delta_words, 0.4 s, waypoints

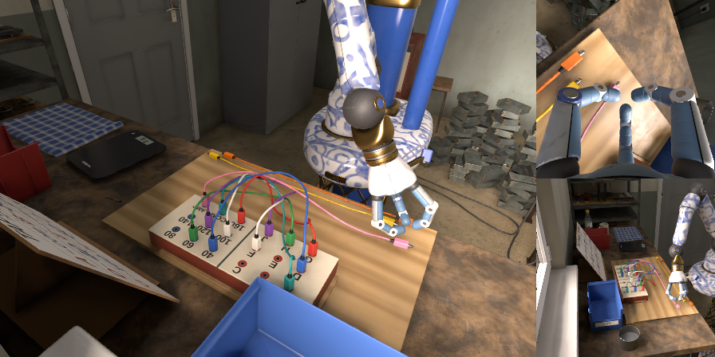R 287 458 492, 43 84 -34, -21 -27 -94, 17, tips 0 -17 133, 15 9 133, -14 8 132. Base. Camera 521, 2 58 82, 100 -3 0

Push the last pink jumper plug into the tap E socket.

R left 3 up 1 away 2 tipnear 1 ccw 3 tipright 1t500500500i500500500m501500501 B500500500
